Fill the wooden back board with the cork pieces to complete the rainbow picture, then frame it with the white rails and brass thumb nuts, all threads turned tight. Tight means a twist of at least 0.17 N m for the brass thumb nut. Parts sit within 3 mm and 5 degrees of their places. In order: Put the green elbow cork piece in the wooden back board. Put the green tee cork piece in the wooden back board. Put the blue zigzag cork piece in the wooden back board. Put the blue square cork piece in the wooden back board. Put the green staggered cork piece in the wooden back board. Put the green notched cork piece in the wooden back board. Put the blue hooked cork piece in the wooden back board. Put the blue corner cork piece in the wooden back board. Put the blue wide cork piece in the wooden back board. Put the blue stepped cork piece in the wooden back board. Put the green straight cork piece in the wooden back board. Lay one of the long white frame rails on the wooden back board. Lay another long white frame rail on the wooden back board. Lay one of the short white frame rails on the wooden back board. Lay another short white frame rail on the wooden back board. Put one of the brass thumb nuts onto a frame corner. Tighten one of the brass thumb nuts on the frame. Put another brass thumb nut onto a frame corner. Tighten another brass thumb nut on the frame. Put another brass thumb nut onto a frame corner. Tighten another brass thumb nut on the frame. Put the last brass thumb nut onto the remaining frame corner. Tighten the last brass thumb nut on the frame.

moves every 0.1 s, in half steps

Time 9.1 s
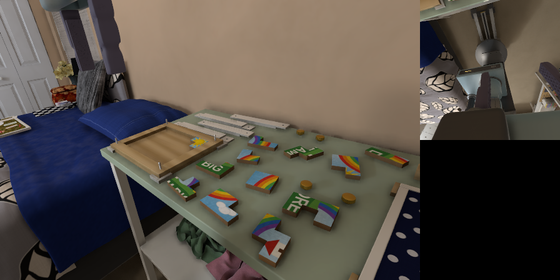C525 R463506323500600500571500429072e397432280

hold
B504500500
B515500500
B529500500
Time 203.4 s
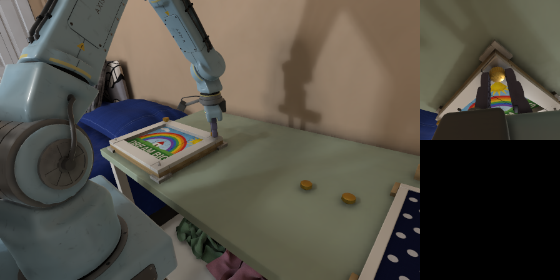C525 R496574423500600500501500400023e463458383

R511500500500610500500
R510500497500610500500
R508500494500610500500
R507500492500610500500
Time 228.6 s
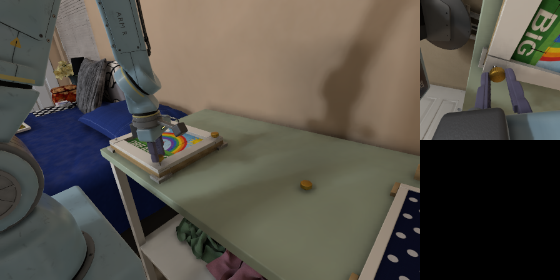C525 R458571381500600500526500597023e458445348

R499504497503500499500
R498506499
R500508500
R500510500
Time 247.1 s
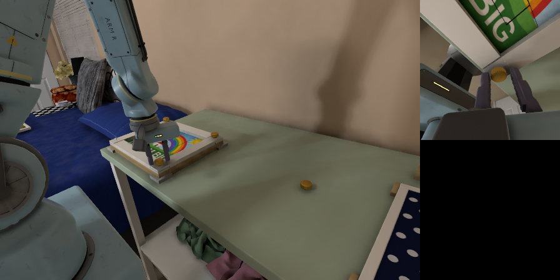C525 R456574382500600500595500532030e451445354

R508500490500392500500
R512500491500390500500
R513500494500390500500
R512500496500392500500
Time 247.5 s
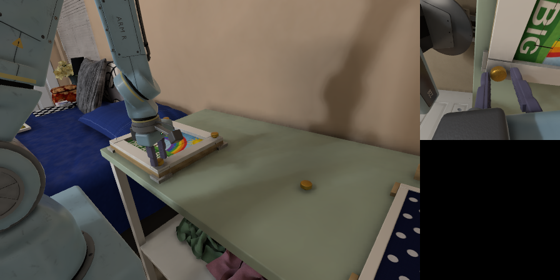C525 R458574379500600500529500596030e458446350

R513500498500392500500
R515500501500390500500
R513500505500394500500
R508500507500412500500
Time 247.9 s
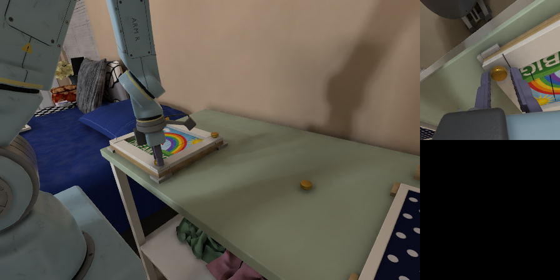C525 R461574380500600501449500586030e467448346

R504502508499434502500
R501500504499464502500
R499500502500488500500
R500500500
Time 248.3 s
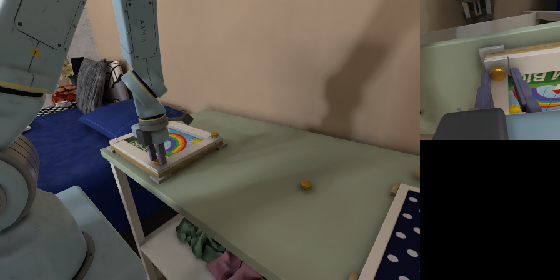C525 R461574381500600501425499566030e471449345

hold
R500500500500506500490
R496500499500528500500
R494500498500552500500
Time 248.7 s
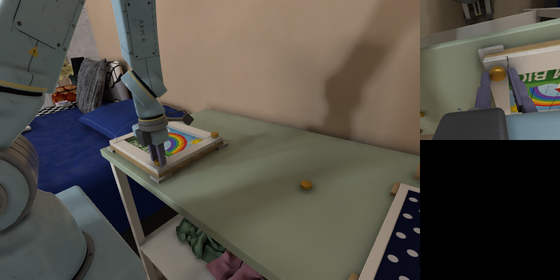C525 R461574381500600501431500572023e470449345

R491500495500580500500
R489500496500600500495
R488500498500608500500
R487500500500610500500
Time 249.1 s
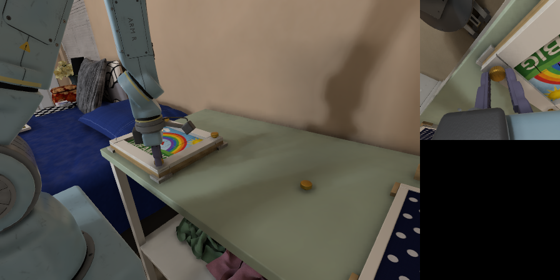C525 R459574380500600500484500599023e463447348

R488500504500612500500
R489500507500612500500
R490500509500612500500
R492500510502612501500
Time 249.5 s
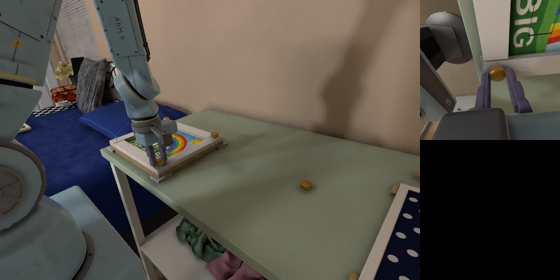C525 R457574380500600500570500571023e455446352

R494500513502612501500
R497500514500610500500
R500500513500610500500
R502500513500612500500
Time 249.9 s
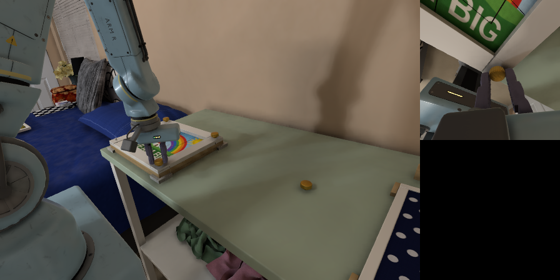C525 R456574383499600500600501495023e449446355

R504500512500612500500
R507500511500610500500
R509500510500610500500
R511500506498610499500
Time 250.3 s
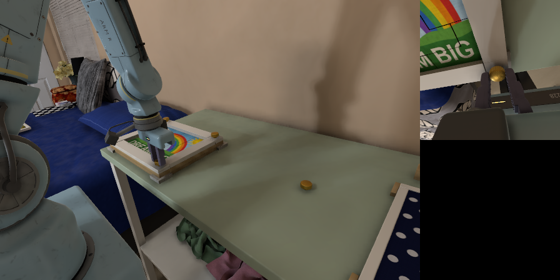C525 R457574385499600501562501421023e444446359

R511500504498610499500
R510500501500612500500
R511500500500612500500
R510500495500610500500
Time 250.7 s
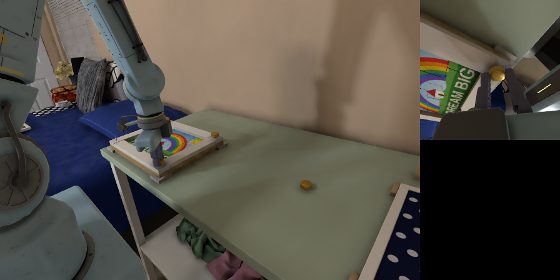C525 R459574386500600500492500400023e439447362

R509500493500610500500
R507500492500610500500
R506500489497610501500e460510522
R504500489499610502500e459512522
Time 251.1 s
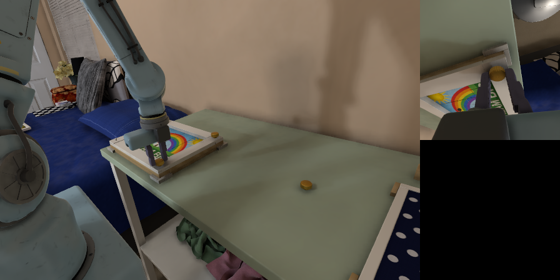C525 R461574384500600500415500448023e432449366

R502500488500610500500e461512520
R500500487500608500500e464512519
R499500491500588500500
R498500493500560500500
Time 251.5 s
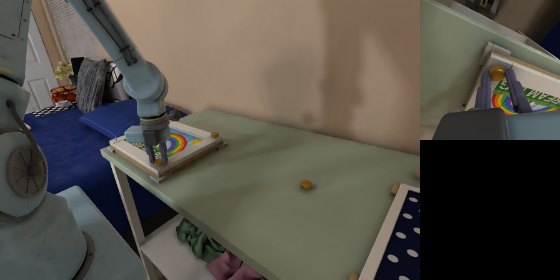C525 R462574382500600500401500516023e424451370

R499500497500510500500
R501500503498460499510
R504500508497420501507
R504500512499398502500
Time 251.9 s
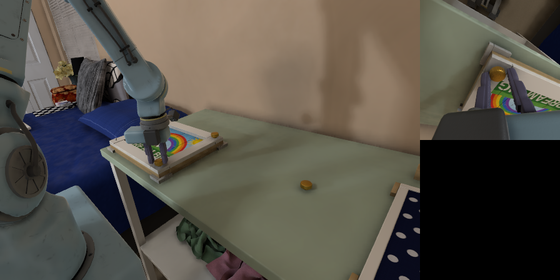C525 R462574382501600500401501511026e426451369

R500500513500390500500
R494500513500388500500
R492500512500388500500
R492500510500390500500
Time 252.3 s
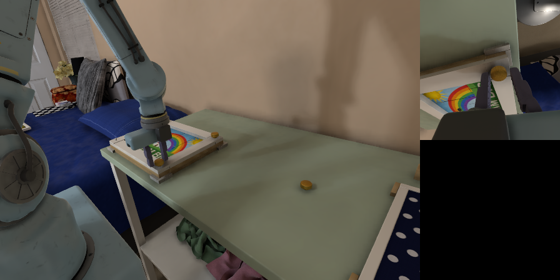C525 R461574385500600500432500426030e433448365

R489500507500390500500
R486500504500390500500
R487500500500390500500
R486500497500392500500
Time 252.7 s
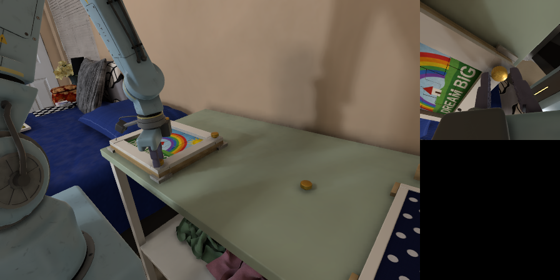C525 R458574386500600500510500401030e439447362

R487500495500390500500
R489500494500390500500
R491500490500392500500
R491500488500390500500
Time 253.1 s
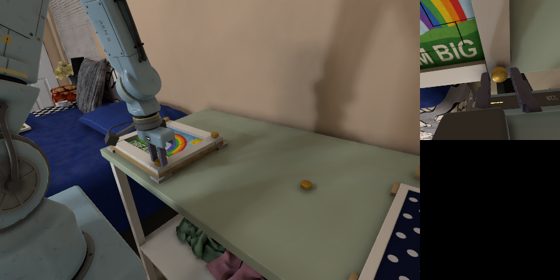C525 R456574385500600501581500441030e444446358

R494500487500390500500
R498500487500390500500
R501500485500390500500
R503500486500390500500
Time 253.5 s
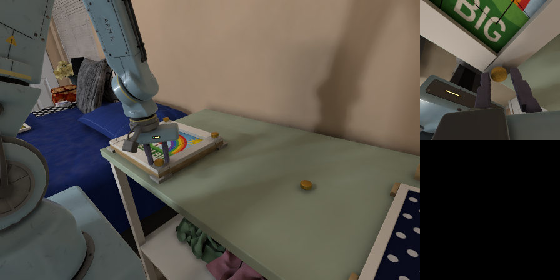C525 R455574382500600500598500521030e450445355

R506500489500390500500
R510500491500390500500
R512500491500390500500
R511500493500390500500
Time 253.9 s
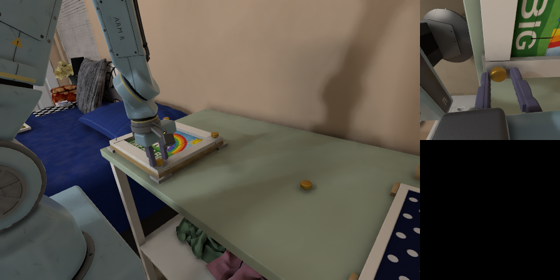C525 R457574380500600500558500582030e457446351

R512500496500392500500
R513500498500390500500
R515500501500390500500
R513500505500392500500
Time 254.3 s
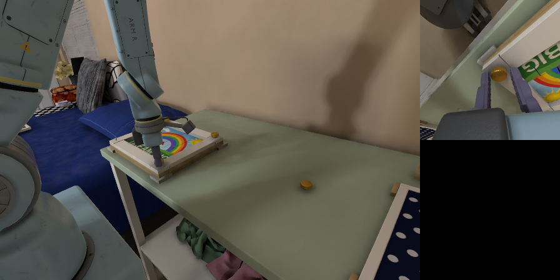C525 R460574379500600500467500595030e465447347

R508500507500412500500
R504500508500434500500
R501500504500464500500
hold
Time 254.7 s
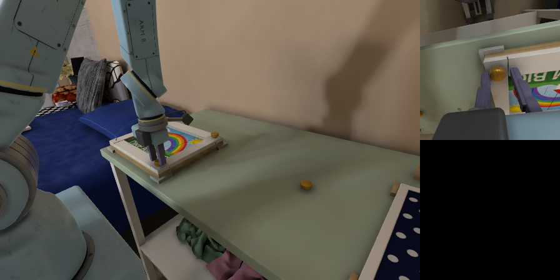C525 R461574381500600501425500567030e470449345

hold
R498502499499526502470
R495502496499554502500
R491500497500582500500
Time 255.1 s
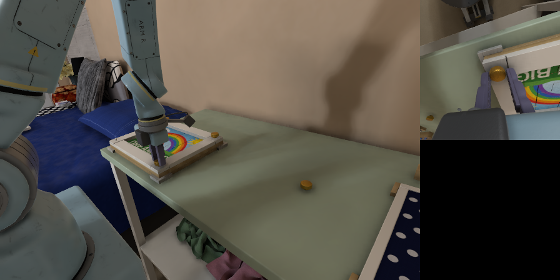C525 R461574380499600500440499580023e469449346

R489500496501602498500
R488500498500610500500
R487500502500612500500
R488500504500612500500
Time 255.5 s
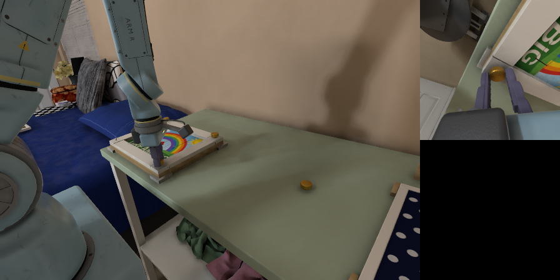C525 R459574380500600500505500600023e461447349

R487500506500612500500
R491500507500612500500
R492500510500606500500
R495498509500580500500
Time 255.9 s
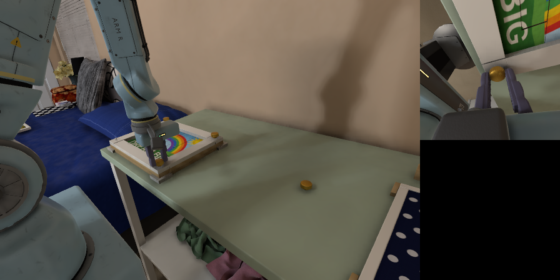C525 R456574381500600500583500556023e454446353

R497498508500552500500
R498500506500540500500
R500500506501538498500
R500500506503538499500
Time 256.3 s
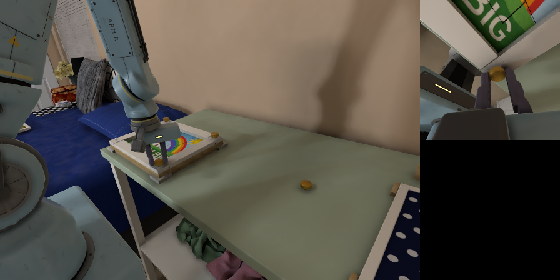C525 R456574382500600500597500524023e451446355

R500498506502542501500
R501498509500568500500
R502500511500596500500
R505500510500608500500
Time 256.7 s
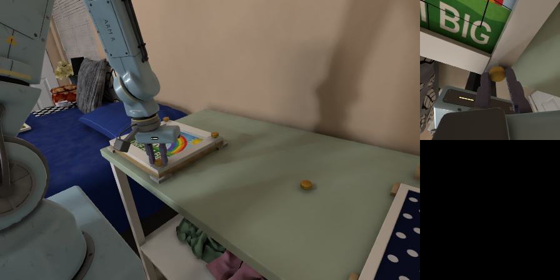C525 R456574383500600500596500473023e448446357

R505500510500610500500
R507500509500612500500
R508500507500608500500
R508498503500578500500
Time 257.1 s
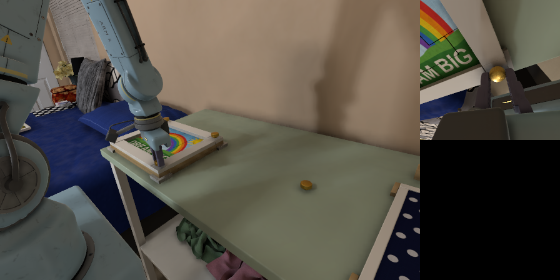C525 R457574385500600500545500411024e443446360

R506500500500552500500
R504500499500540500500
R503500499500536500500
R504500499500536500500
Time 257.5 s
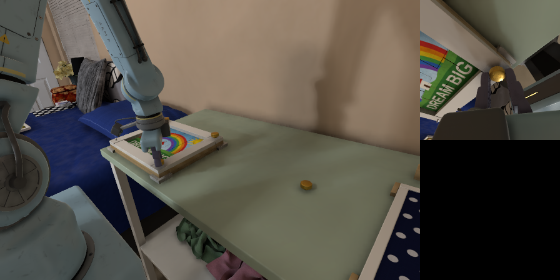C525 R458574385500600501516501401023e441447361

R500500500500486500500
hold
hold
hold
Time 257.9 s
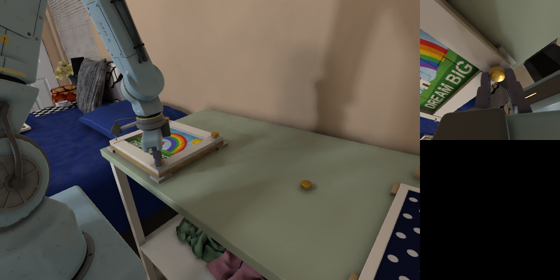C525 R458574385500600501518501402023e441447361

hold
R502500501498516499500
R504502501498532499500
R504502501500538500500
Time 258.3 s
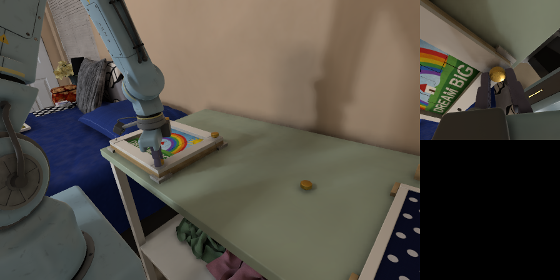C525 R459574385500600500504500400023e440447362

R504500501500538500500
R502500501500530500500
R500500500500518500500
R502500501500512500500
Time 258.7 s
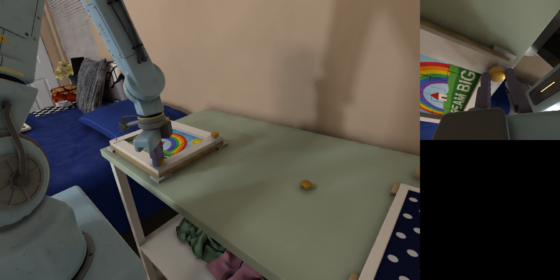C525 R459574385500600500485500401023e439447362

R502500501500512500500
R502500501500514500500
R502500501500516500500
R502500501502522501500
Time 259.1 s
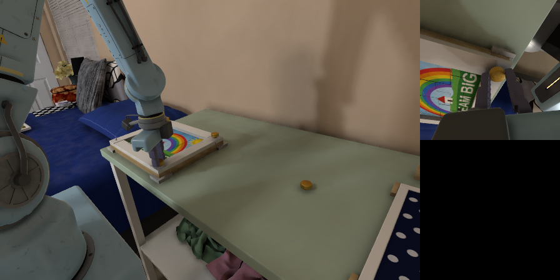C525 R460574385500600500473500404023e438447363

R502500501502532501500
R503500499500538500500
R503500499500538500500
R503500499500528500500
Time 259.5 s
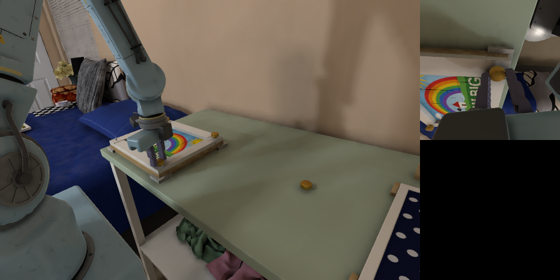C525 R460574385500600500452500412023e437448364

R503500499500520500500
R501500498500514500500
R500500500500512500500
R501500498500512500500
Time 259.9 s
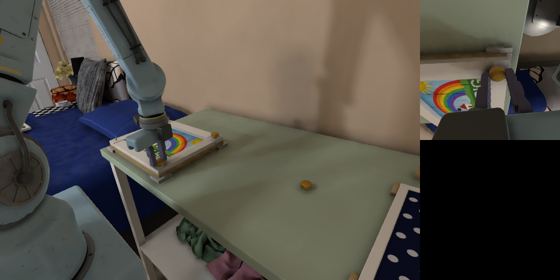C525 R460574385500600500441500419023e436448364

R503500499500516500500
R503500499500524500500
R503500499500532500500
R503500497500538500500
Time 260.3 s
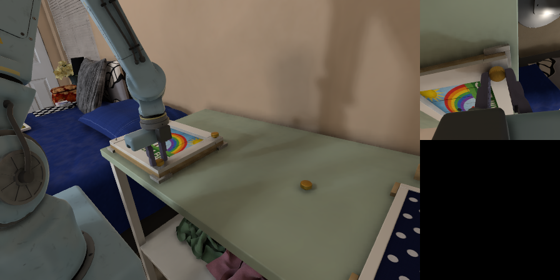C525 R461574385500600500428500430023e434448365

R503500497500538500500
R501500496500538500500
R501500498500538500500
R501500498500528500500
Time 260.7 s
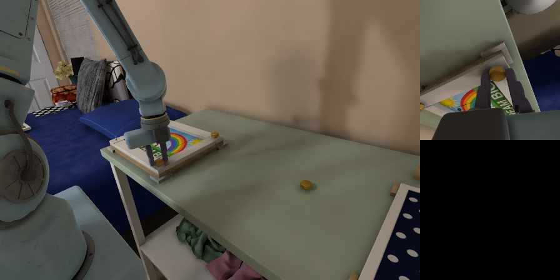C525 R461574384500600500412500453023e432449366

R501500498500518500500
R501500498500514500500
R501500498500514500500
R501500498500512500500
